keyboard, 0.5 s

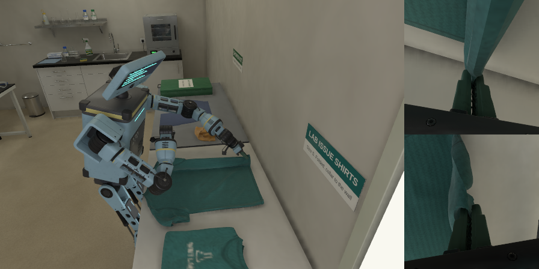R -234 886 1308, -7 94 32, -20 -33 92, 3. L 257 966 1369, 65 76 -4, -6 11 99, 4. Base. Camera 1042, -2 50 87, 100 3 0

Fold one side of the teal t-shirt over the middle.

R> d5 f13 s53 k9 e16 j3 x1 L> f5 s18 k1 e1 l1 z2
